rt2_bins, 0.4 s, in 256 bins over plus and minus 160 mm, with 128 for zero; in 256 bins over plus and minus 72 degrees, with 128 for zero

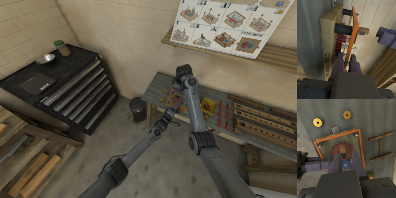R 697 -212 137, 19 -9 -98, 87 -46 21, 28. L 616 -224 48, 76 -65 1, -1 0 100, 17. Base. Head 0 56. Camera 231 0 707, 56 0 -83, 0 -100 0

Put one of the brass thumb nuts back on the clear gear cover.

0 103 92 126 126 132 149 161 104 156 134 133 132 128 210 128 128 128 128 128
